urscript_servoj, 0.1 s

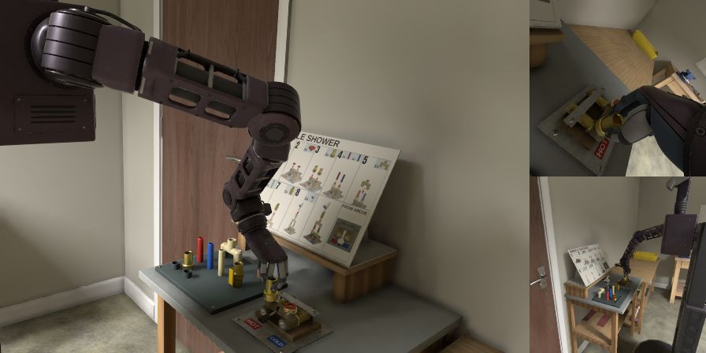R joints 77 23 -132 91 62 -82 168, 433 -195 80, 0 -1 -100, 11 -99 1, 17, tips 13 23 104, 21 53 106, 5 52 105, -9 36 47, -18 35 43. Torso joints 834. Base. Camera -124 -842 513, 61 76 -23, 79 -62 6
servoj([1.3460, 0.4089, -2.2980, 1.5864, 1.0847, -1.4236, 2.9352])
rq_move(202)
set_thumb([0.013, 0.023, 0.104])
set_index([0.021, 0.053, 0.106])
set_middle([0.005, 0.052, 0.105])
set_ring([-0.009, 0.036, 0.047])
set_little([-0.018, 0.035, 0.043])
set_torso([0.834])
set_base([0.000, 0.000, 0.0000])

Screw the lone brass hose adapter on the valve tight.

servoj([1.3653, 0.4208, -2.3388, 1.6482, 0.9782, -1.3844, 2.8761])
rq_move(189)
set_thumb([0.013, 0.020, 0.104])
set_index([0.021, 0.056, 0.106])
set_middle([0.005, 0.055, 0.105])
